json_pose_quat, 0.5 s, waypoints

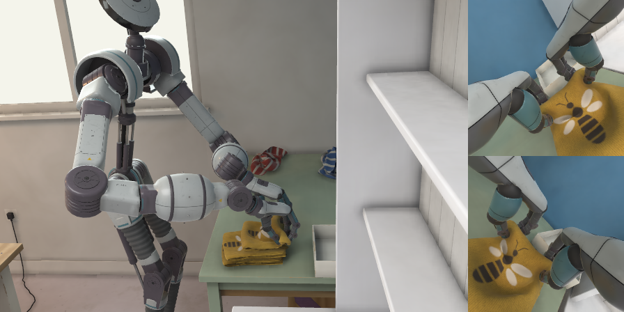R 650 -308 861, 20 7 -98, 79 58 20, 15, tips 21 38 153, 30 73 156, 6 74 154. L 609 -189 865, 22 7 -97, -97 -2 -22, 17, tips 21 -38 153, 30 -76 154, 6 -76 154. Base. Camera 907 -1690 1685, -26 90 -35, 96 26 -7
{"right": {"position": [0.650, -0.308, 0.861], "rotation": [0.073, 0.449, 0.887, 0.075], "gripper": 0.015, "thumb": [0.021, 0.038, 0.153], "index": [0.030, 0.073, 0.156], "middle": [0.006, 0.074, 0.154]}, "left": {"position": [0.609, -0.189, 0.865], "rotation": [0.105, -0.714, 0.691, -0.054], "gripper": 0.017, "thumb": [0.021, -0.038, 0.153], "index": [0.030, -0.076, 0.154], "middle": [0.006, -0.076, 0.154]}, "base": [0.000, 0.000, 0.000]}

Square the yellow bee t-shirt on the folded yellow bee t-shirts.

{"right": {"position": [0.656, -0.306, 0.866], "gripper": 0.041, "thumb": [0.021, 0.027, 0.153], "index": [0.030, 0.090, 0.154], "middle": [0.006, 0.090, 0.154]}, "left": {"position": [0.614, -0.187, 0.870], "rotation": [0.105, -0.714, 0.691, -0.053], "gripper": 0.042, "thumb": [0.021, -0.027, 0.153], "index": [0.030, -0.089, 0.154], "middle": [0.006, -0.089, 0.154]}}
